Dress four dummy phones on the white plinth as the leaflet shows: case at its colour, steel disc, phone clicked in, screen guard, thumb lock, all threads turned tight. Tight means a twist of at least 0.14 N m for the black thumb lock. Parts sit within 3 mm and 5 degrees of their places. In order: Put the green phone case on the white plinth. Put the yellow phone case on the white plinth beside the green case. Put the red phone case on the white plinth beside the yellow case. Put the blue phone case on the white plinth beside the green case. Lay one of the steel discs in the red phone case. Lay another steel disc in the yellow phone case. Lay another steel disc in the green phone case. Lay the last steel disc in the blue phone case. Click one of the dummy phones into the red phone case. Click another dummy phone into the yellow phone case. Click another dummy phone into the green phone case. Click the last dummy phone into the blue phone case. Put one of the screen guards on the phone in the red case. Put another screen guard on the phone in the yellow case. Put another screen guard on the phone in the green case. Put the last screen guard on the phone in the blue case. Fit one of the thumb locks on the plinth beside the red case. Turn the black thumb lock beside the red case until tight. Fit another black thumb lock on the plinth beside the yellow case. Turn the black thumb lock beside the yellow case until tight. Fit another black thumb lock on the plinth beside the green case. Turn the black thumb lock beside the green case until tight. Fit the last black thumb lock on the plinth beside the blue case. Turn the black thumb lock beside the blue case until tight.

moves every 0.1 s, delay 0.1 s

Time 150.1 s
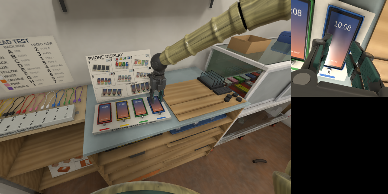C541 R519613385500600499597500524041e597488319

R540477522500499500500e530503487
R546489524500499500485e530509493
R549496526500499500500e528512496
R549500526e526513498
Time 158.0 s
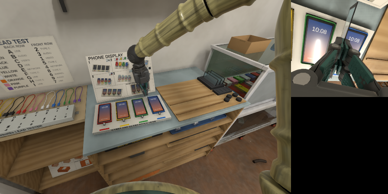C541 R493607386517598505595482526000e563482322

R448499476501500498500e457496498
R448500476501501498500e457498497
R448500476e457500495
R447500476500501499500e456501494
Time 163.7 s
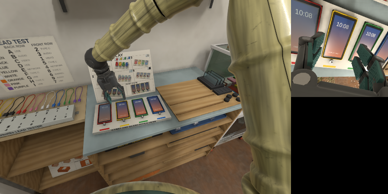C541 R466604374520598505595480525069e546483323

R553500522500499501500e545500502
R553500522500499502500e545501501
R553499523499500502460e544503501
R553499522499500501460e543505500
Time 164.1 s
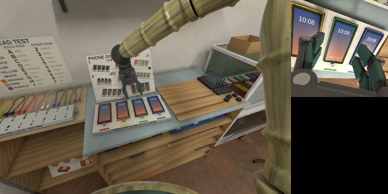C541 R489604384516599504595483526069e566484324

R552500522500499501460e543506499
R553500522500499501470e542507498
R553499522499499501500e541508497
R553500522499499501500e540509496
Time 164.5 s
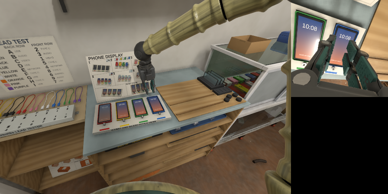C541 R512604393514599504595485527026e584487323

R552500522500500502500e539510496
R552500522500500502500e538511495
R553499522e536512495
R553500522500499501500e534514495
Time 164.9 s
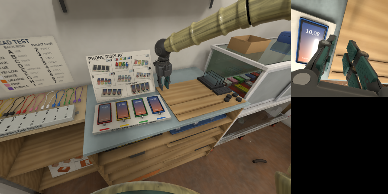C541 R535604403511599503595488528026e601493321

R552500522500499501500e532514495
R552500522500500501500e530515495
R552499522500500501500e529515495
R552500522499499502500
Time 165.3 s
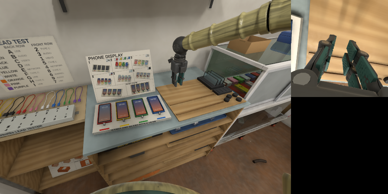C541 R558604413509600503595491528026e615499319

R553500522
R553500523500499501500e522517498
R552499522500499501500e522518498
R552499522500500501500e519518499
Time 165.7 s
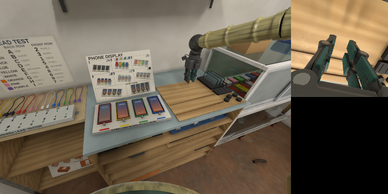C541 R581604422506600501595494530026e626507318

R552499522500500501500e516518500
R552499522500499501500
R552500522500499502500
R552500522
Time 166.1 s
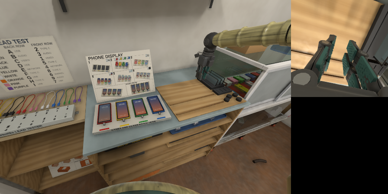C541 R604604432503600501595497531026e632515318

R551500522500500501500e507521508
R548501521500499501500e505522510
R543504519500499501500e502521511
R532505514e500515509
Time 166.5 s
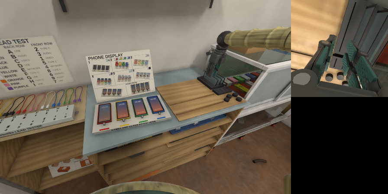C541 R625605441500600500595500532026e634524323

R519505509e500511507
R508502504e500505503
hold
hold
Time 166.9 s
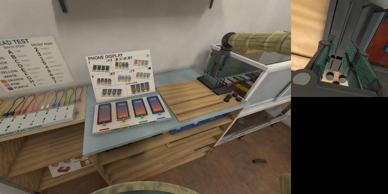C541 R631607443500600500595500532026e634527324

R498499500500500500500
hold
hold
hold
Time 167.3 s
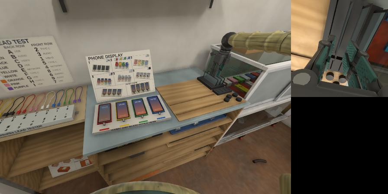C541 R630607443500600500595500532026e634527324

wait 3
R499499499
hold
hold
R499499500
hold
R499500500
R498505504
R497511508
R497517508
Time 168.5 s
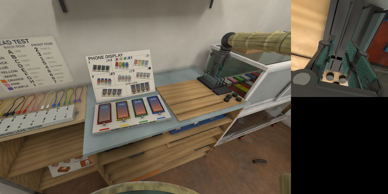C541 R630608445500600500595500532026e632529327

R498518506
R499514502
R499512500
R500507500
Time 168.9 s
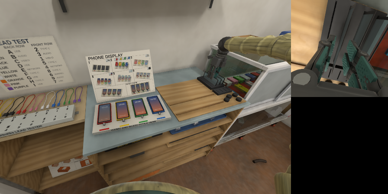C541 R629615447500600500595500532026e631532329

hold
hold
hold
hold
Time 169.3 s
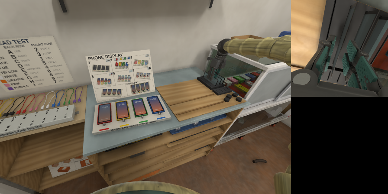C541 R630617447500600500595500532026e631532329

R499499499500500500474
hold
hold
hold
